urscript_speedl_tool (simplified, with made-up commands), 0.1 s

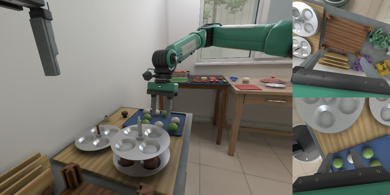R 45 228 492, -10 98 -18, -85 1 53, 52. L -156 12 145, 0 100 0, -27 0 -96, 110. Base. Camera 1164, -2 31 95, 100 5 0

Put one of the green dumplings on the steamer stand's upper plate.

right: speedl(in_tool([-0.202, -0.081, 0.044, -0.13, -0.54, 0.41]), a=5)
right: rq_move(134)
left: speedl(in_tool([0.000, 0.000, 0.000, 0.00, 0.00, 0.00]), a=5)
left: rq_move(0)
set_base([0.000, 0.000, 0.00])
